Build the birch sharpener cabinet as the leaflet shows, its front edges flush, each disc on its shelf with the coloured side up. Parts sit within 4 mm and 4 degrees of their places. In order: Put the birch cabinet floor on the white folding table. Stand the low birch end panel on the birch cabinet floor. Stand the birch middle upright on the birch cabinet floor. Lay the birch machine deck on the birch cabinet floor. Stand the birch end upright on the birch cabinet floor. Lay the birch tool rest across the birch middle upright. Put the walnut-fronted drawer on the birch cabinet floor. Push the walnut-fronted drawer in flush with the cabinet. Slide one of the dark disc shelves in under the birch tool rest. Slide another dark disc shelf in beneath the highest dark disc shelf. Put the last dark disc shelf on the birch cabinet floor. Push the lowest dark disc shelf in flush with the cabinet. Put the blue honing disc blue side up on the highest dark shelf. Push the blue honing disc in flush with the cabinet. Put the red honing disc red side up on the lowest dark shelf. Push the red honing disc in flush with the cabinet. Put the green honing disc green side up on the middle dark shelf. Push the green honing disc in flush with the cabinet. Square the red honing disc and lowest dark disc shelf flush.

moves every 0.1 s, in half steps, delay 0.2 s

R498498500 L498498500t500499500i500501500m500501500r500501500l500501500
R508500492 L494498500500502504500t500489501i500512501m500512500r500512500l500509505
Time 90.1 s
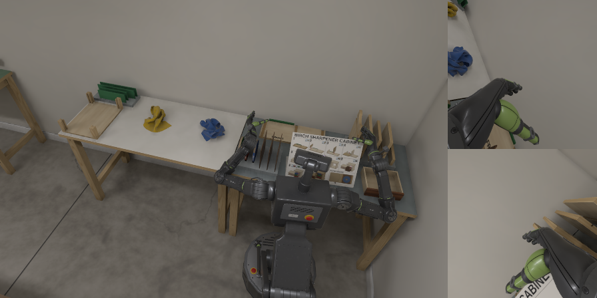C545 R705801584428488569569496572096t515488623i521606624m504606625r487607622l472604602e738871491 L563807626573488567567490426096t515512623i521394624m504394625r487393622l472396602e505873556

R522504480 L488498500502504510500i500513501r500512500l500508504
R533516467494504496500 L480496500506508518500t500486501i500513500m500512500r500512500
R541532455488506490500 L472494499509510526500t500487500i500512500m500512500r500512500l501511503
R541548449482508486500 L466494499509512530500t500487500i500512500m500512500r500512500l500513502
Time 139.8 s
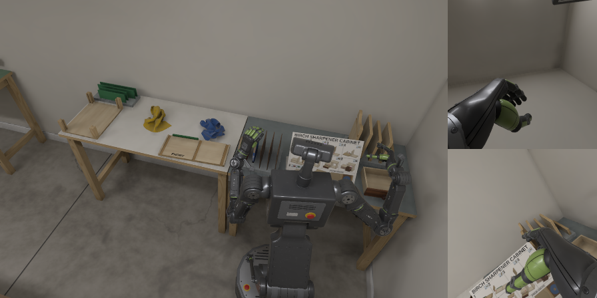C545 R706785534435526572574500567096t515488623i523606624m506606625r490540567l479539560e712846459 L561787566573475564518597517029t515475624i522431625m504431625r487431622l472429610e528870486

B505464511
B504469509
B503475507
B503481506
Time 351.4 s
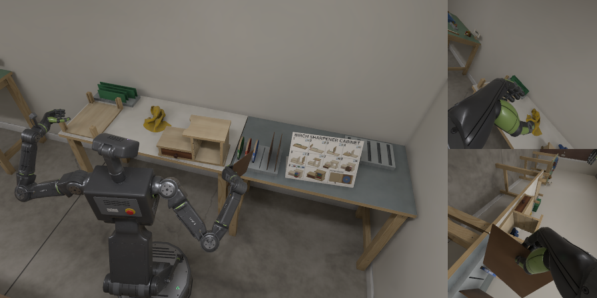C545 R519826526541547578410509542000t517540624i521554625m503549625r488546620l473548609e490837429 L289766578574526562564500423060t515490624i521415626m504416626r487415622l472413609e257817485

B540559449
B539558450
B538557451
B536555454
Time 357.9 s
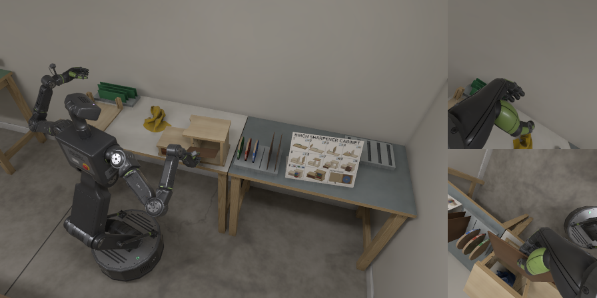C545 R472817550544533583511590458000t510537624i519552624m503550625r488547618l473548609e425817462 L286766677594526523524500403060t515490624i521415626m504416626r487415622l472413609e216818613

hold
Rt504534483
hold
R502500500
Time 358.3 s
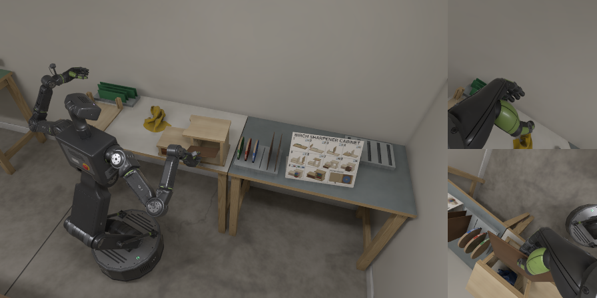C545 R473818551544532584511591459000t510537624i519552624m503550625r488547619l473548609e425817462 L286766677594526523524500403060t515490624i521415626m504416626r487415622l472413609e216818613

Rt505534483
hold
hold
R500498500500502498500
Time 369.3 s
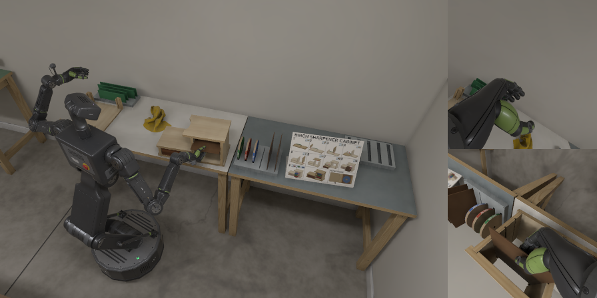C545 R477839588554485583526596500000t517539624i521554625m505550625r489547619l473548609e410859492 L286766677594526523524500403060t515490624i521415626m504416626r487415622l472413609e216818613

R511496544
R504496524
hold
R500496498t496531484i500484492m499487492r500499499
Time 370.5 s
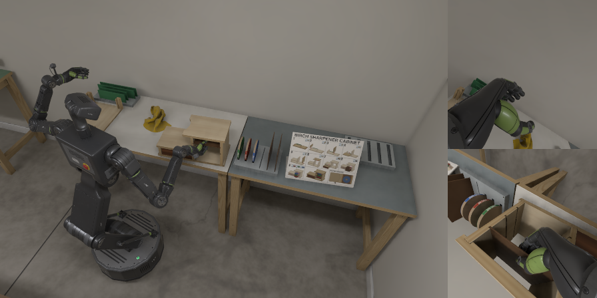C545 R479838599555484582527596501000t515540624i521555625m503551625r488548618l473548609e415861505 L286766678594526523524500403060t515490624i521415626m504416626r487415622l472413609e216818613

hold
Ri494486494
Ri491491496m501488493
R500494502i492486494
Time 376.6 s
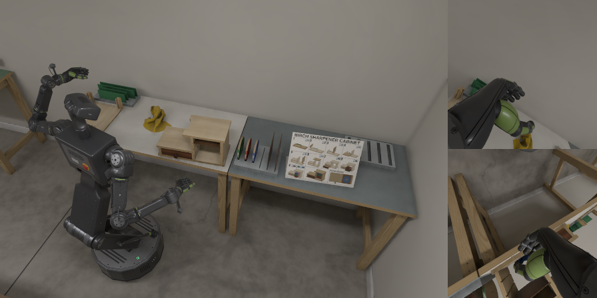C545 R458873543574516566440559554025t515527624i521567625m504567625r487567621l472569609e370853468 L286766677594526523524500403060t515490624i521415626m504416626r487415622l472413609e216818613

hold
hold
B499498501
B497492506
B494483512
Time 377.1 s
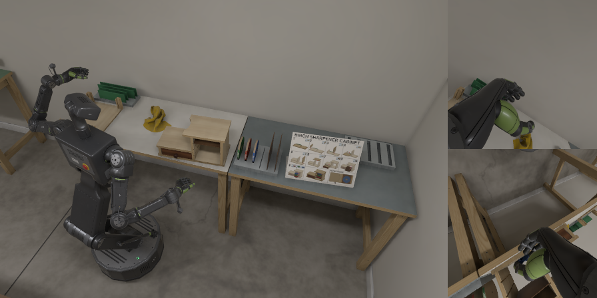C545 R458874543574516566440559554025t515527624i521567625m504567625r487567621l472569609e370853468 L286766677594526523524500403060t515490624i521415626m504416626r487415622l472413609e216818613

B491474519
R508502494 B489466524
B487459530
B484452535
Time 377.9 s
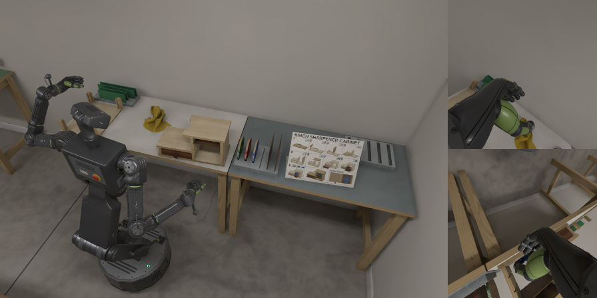C545 R475873541564516575433559545025t515527624i521567625m504567625r487567621l472569609e399854455 L287766650590526535537500407060t515490624i521415626m504416626r487415622l472413609e226817577

B480435547
B480435548
B480437546
B481439544
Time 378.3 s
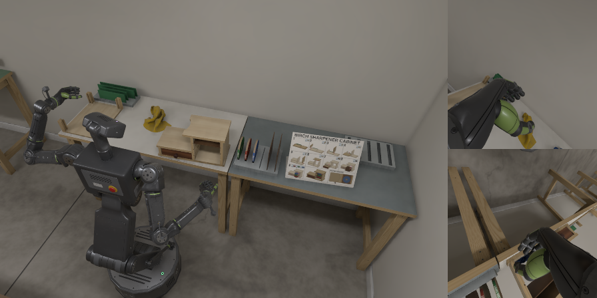C545 R494873541553516583427559535025t515527624i521567625m504567625r487567621l472569609e430854445 L292766622584526548549500413060t515490624i521415626m504416626r487415622l472413609e242817542

B482443541
B483448538
B485453534
B487460529
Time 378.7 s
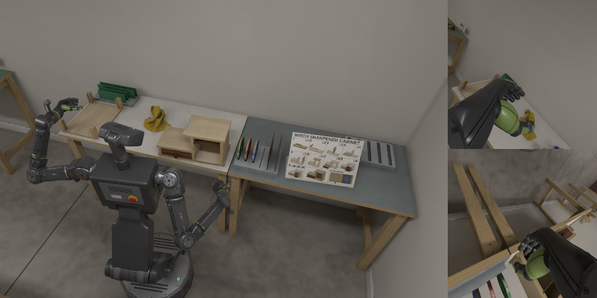C545 R511874544541516590423559525025t515527624i521567625m504567625r487567621l472569609e461854440 L300766596577526559561500421060t515490624i521415626m504416626r487415622l472413609e262818510

B489468524
B492476518
B495484511
B498493505
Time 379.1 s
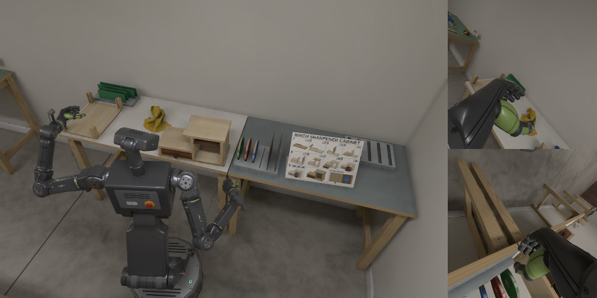C545 R524874547532516593421559517025t515527624i521567625m504567625r487567621l472569609e486854439 L309765579570526566568501427060t515490624i521415626m504416626r487415622l472413609e280817488

hold
hold
hold
hold
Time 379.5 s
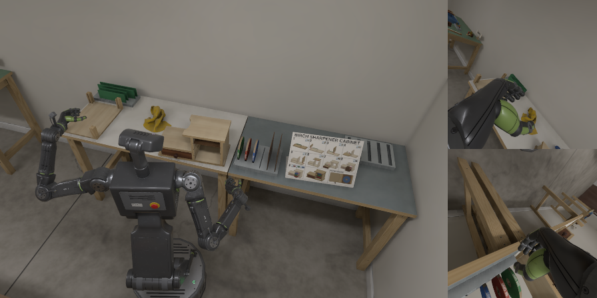C545 R526874548531516594421559516025t515527624i521567625m504567625r487567621l472569609e488854439 L310766577569526567569500428060t515490624i521415626m504416626r487415622l472413609e281818486

hold
hold
hold
hold
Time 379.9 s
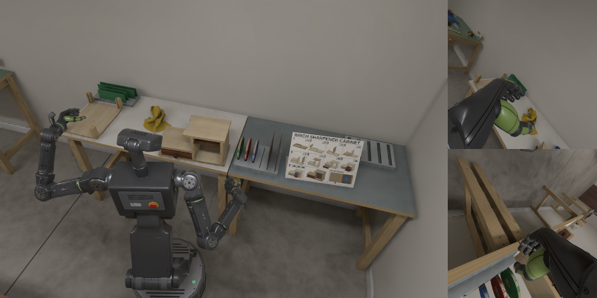C545 R525874548531516594421559516025t515527624i521567625m504567625r487567621l472569609e488853439 L309766577570526567569500428060t515490624i521415626m504416626r487415622l472413609e281818486

R510490496500504504500
R526480491500508510500
R550468505498508518500
R570460523497506528500
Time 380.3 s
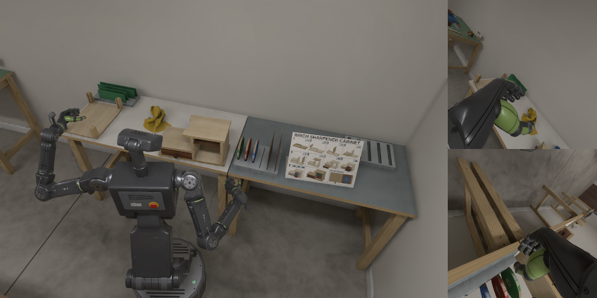C545 R526873547532516593420558517025t515527624i521567625m504567625r487567621l472569609e488853438 L309766577570526567569500428060t515490624i521415626m504416626r487415622l472413609e281818486

R577458533495504534500
R575460533495504534500
R571462529495504534500
R569462527495504534500
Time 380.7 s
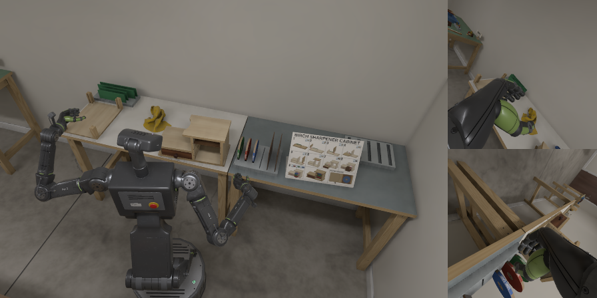C545 R539865550532525591412542519025t515527624i521567625m504567625r487567621l472569609e502851444 L309766577570526567569500428060t515490624i521415626m504416626r487415622l472413609e281818486

R571460527495504536500
R571460529495506536500
R575458531495506532500
R575460529495504528500
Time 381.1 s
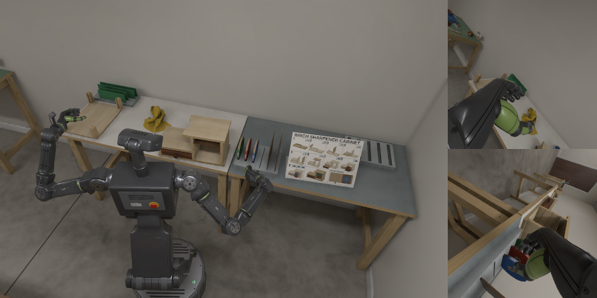C545 R555857556526537589404518520025t515527624i521567625m504567625r487567621l472569609e519845456 L310766577570526567569500428060t515490624i521415626m504416626r487415622l472413609e281818486

R560466523496502520500
R542476517498502512500
R520486508498502506500
R506494502
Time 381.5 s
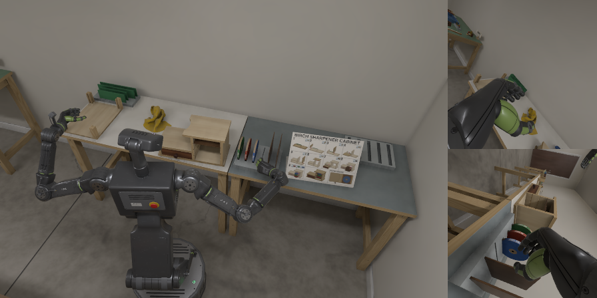C545 R571848562519545587403497522025t515527624i521567625m504567625r487567621l472569609e533833470 L310766577570526567569500428060t515490624i521415626m504416626r487415622l472413609e281818486

hold
hold
hold
hold
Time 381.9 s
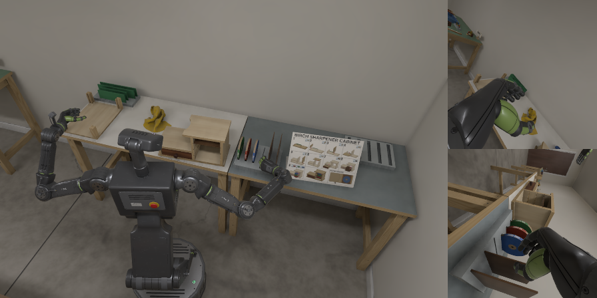C545 R573847563519546587403496523025t515527624i521567625m504567625r487567621l472569609e534833470 L310766577570526567569500428060t515490624i521415626m504416626r487415622l472413609e281818486

R498500500
R496500500
hold
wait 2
R504502516
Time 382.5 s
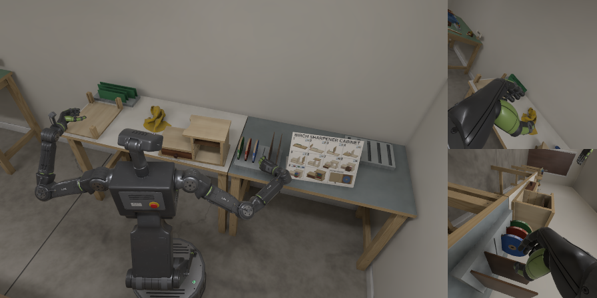C545 R573848563519546587403496523025t515527624i521567625m504567625r487567621l472569609e533833470 L310766577570526567569500428060t515490624i521415626m504416626r487415622l472413609e281818486

R509506534e507500532
R511510544502500500500e509498540
R511516544
R511516544
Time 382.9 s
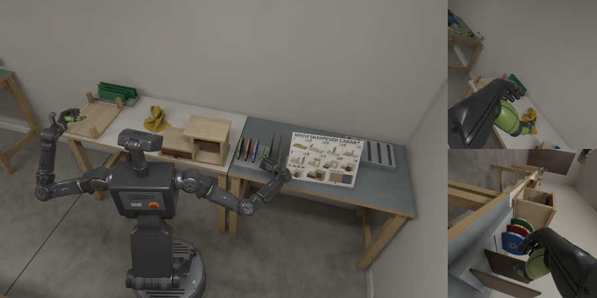C545 R574849568519546587403496523025t515527624i521567625m504567625r487567621l472569609e534833474 L310766577570526567569500428060t515490624i521415626m504416626r487415622l472413609e281818486

R511516542500500502500
R511512536
R509510530
R504504518
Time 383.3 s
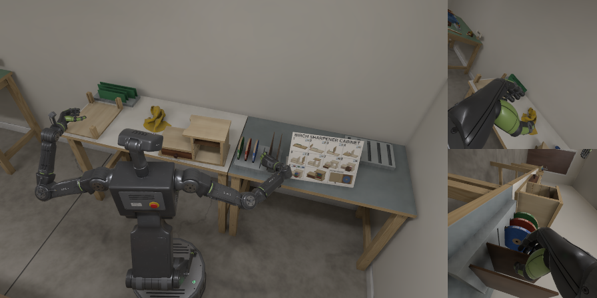C545 R577853578518546587403495523025t515527624i521567625m504567625r487567621l472569609e537830485 L310766577570526567569500428060t515490624i521415626m504416626r487415622l472413609e281818486

hold
hold
hold
hold
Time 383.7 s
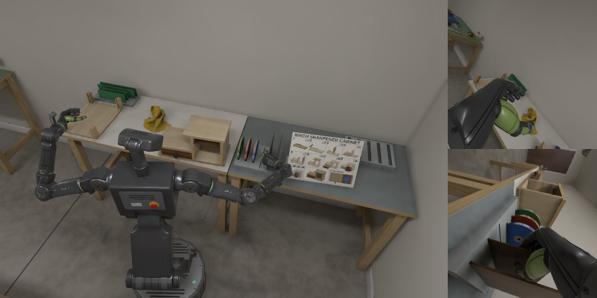C545 R578854580519546587403495523025t515527624i521567625m504567625r487567621l472569609e537829487 L310766577570526567569500428060t515490624i521415626m504416626r487415622l472413609e281818486

hold
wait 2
R498498498t500504500i500496500m500496500r500495500l500495500
hold
Ri500496500m500496500r500495500l500495500
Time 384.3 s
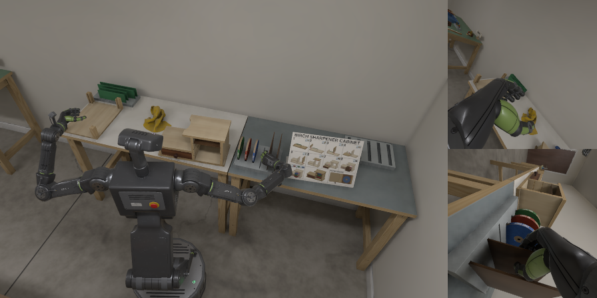C545 R578854580519546587403495523023t515527624i521566625m504566625r487566621l472568609e537829487 L310766577570526567569500428060t515490624i521415626m504416626r487415622l472413609e281818486

Rt500503500i500496500m500496500r500495500l500495500
Ri500496500m500496500r500495500l500495500
Rt500503500i500496500m500496500r500495500l500496500
Rt500503500i500496500m500496500r500495500l500495500
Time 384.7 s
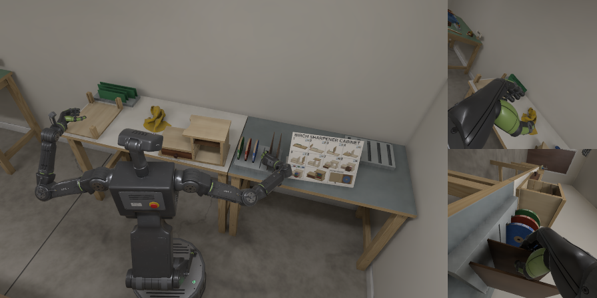C545 R578854580519546587403495523014t515532624i521560625m504560625r487559622l472561609e537830487 L310766577570526567569500428060t515490624i521415626m504416626r487415622l472413609e281818486

Rt500503500i500496500m500496500r500495500l500496500
Rt500503500i500496500m500496500r500495500l500495500
Rt500503500i500495500m500495500l500496500
Rt500499500i500495500m500495500r500499500
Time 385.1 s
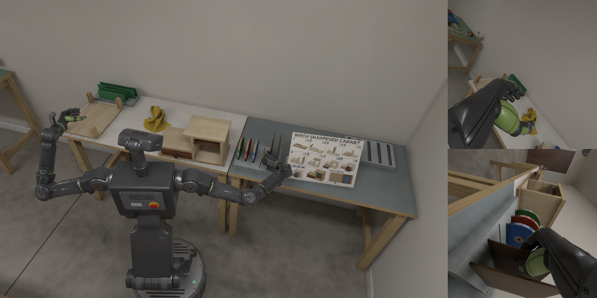C545 R578854580519546587403495523007t515535624i521556625m504556625r487554622l472556609e537830487 L310766577570526567569500428060t515490624i521415626m504416626r487415622l472413609e281818486

Rt500505499i500498499m500499500r500498499l500497500
Rt502519493i499492496m501497498r501497499
Rt504531486i499487493m501495496r501496498
Rt504533483i499485492m501492495r501495498l501498499
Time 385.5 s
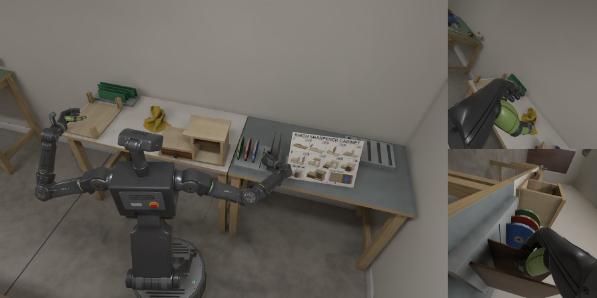C545 R578854580519546587403495523002t515535624i521552625m504552625r487552622l472552609e537830487 L310766577570526567569500428060t515490624i521415626m504416626r487415622l472413609e281818486

Rt504533484i498484493m500492496
R498498500500500500500
Ri501484493r501495498
Rr501494497
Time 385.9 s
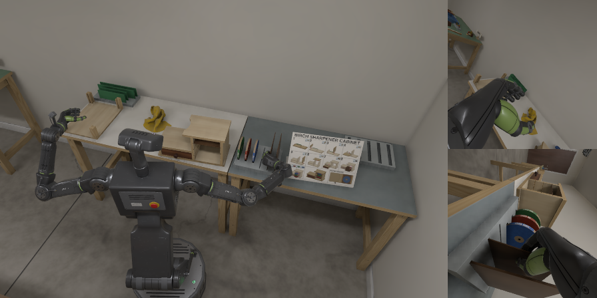C545 R578854580519546587403496523000t515538624i521551625m504551624r487552622l472552609e537829487 L310766577570526567569500428060t515490624i521415626m504416626r487415622l472413609e281818486

R498488500i498485492
R498470500
R498456500500498498500
R496452500500496496500
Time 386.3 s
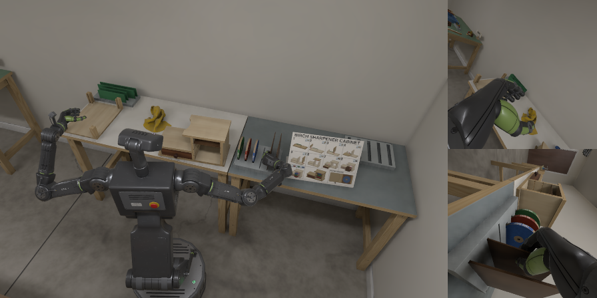C545 R578852580519546587403496523000t515538624i521550624m503551624r487551621l473552609e537829487 L310766577570526567569500428060t515490624i521415626m504416626r487415622l472413609e281818486

R498460500500492492500
R498480498498488488500t503530484i500480490r500498499
R498486494498488486500
R496482484498488488500
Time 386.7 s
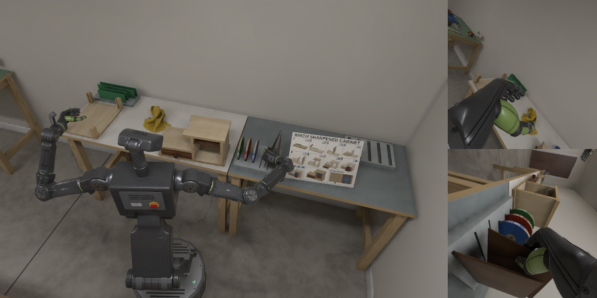C545 R578844580517546587402501519000t517540623i519554625m503551624r488548620l473551608e539825487 L310766577570526567569500428060t515490624i521415626m504416626r487415622l472413609e281818486

R491462468498490490500
R485440448t501529485
R477434432
R472440419
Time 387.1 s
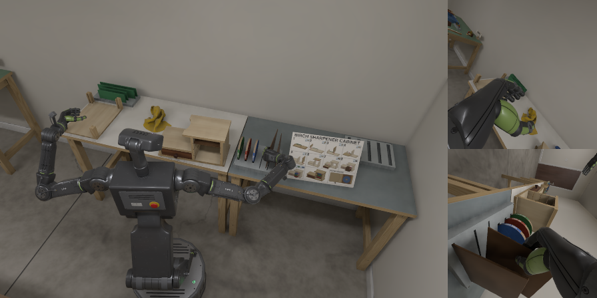C545 R576836574514546588401509511000t517540623i520554625m503551624r487549620l473551608e541821482 L310766577570526567569500428060t515490624i521415626m504416626r487415622l472413609e281818486

R472456411
R472474405500502500500
R470486403
R470492407t500529485i499478489r501499500
